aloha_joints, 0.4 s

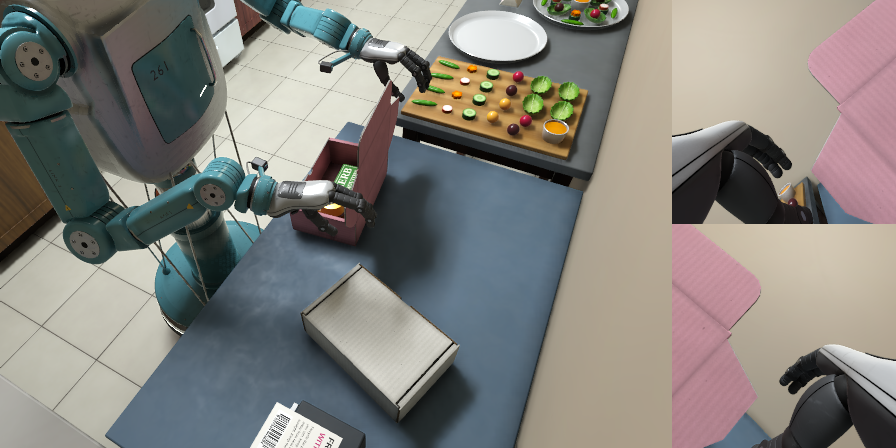R joints 18 19 -13 116 7 -46 19, 580 -191 184, 62 14 -77, 76 9 64, 72, tips 16 3 124, 22 91 126, 4 90 125. L joints 25 38 -31 116 -3 -44 49, 578 199 183, 62 -14 -77, -77 9 -64, 47, tips 15 -16 125, 21 -77 125, 4 -78 126. Torso joints 325. Base. Camera 763 -639 790, -26 57 -78, 93 36 -5
[0.442, 0.666, -0.535, 2.027, -0.047, -0.776, 0.855, 0.48, 0.015, -0.016, 0.125, 0.021, -0.077, 0.125, 0.004, -0.078, 0.126, 0.309, 0.331, -0.231, 2.022, 0.114, -0.796, 0.329, 0.75, 0.016, 0.003, 0.124, 0.022, 0.091, 0.126, 0.004, 0.090, 0.125, 0.325, 0.000, 0.000, 0.000]

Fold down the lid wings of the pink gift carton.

[0.452, 0.658, -0.540, 2.015, -0.047, -0.776, 0.852, 0.48, 0.015, -0.016, 0.125, 0.021, -0.077, 0.126, 0.004, -0.078, 0.126, 0.316, 0.325, -0.235, 2.009, 0.109, -0.790, 0.327, 0.69, 0.016, 0.008, 0.124, 0.022, 0.086, 0.126, 0.004, 0.085, 0.125, 0.325, 0.000, 0.000, 0.000]
